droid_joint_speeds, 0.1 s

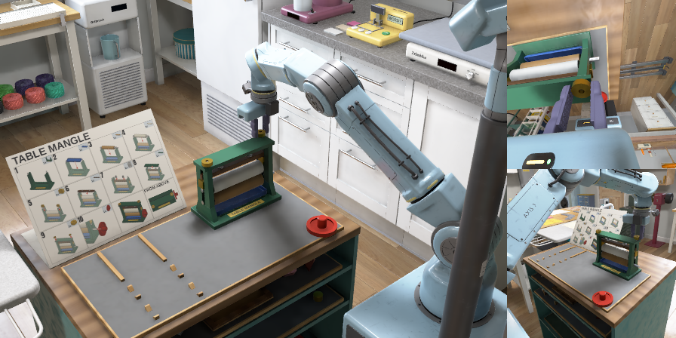R joints -18 50 -35 63 2 88 136, 698 14 205, 0 0 -100, 6 -100 0, 27. Torso joints 546. Base. Camera -486 949 1005, 68 -51 -52, -61 -79 -2

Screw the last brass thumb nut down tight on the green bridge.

[0.01, 0.04, -0.01, -0.07, 0.00, 0.04, 0.05, 0.48, 0.000, 0.000, 0.000, 0.00]
